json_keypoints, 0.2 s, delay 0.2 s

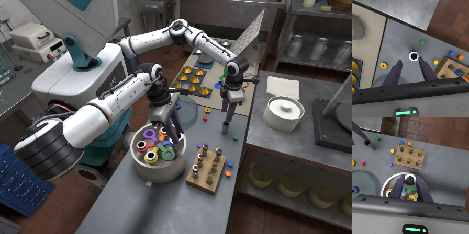R 420 -107 1089, 28 -3 -96, -11 -99 0, 37. L 590 134 983, -1 0 -100, 37 -93 0, 54. Base. Camera 537 -521 1654, -19 65 -73, 97 23 -4
{"right": {"points": [386.5, -103.5, 1203.8, 423.7, -79.0, 1088.9, 417.2, -135.3, 1088.7]}, "left": {"points": [591.1, 133.5, 1103.1, 603.4, 99.1, 982.9, 576.3, 168.0, 983.2]}, "base": [0.0, 0.0, 0.000]}

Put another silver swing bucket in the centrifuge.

{"right": {"points": [353.1, -124.5, 1197.5, 390.1, -104.6, 1082.2, 381.5, -155.2, 1082.1]}, "left": {"points": [600.7, 120.6, 1093.9, 612.4, 85.9, 973.7, 586.7, 155.4, 974.0]}}
